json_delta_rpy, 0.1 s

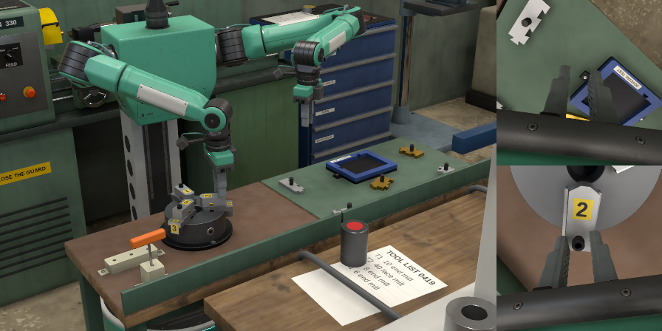R 680 -79 123, 0 0 -100, -99 12 0, 22. L 500 293 183, -1 0 -100, -59 81 0, 20. Camera 2176 -731 937, -82 40 -42, 45 89 -3

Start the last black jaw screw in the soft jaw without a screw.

{"right": {"position": {"x": 0.2, "y": -0.3, "z": 0.6}, "rotation": {"roll": 0.1, "pitch": 0.0, "yaw": 12.4}, "grip": 0.21}}
